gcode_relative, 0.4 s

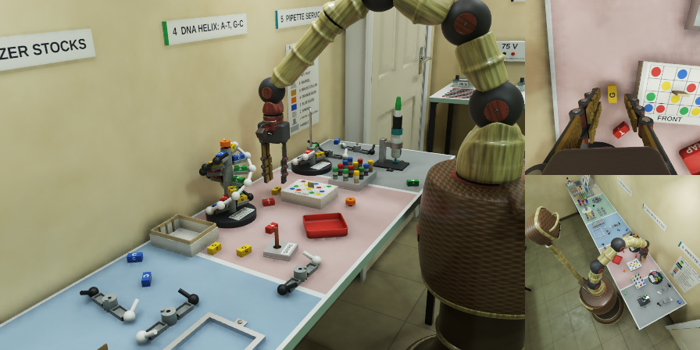R 641 -102 61, 0 0 -100, -97 23 0, 41. Base. Camera 322 1284 603, 24 -91 -35, -97 -23 -5

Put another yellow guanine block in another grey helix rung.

G91 G1 X0.0 Y0.5 Z-2.6 A0.0 B0.0 C0.0 S31.8
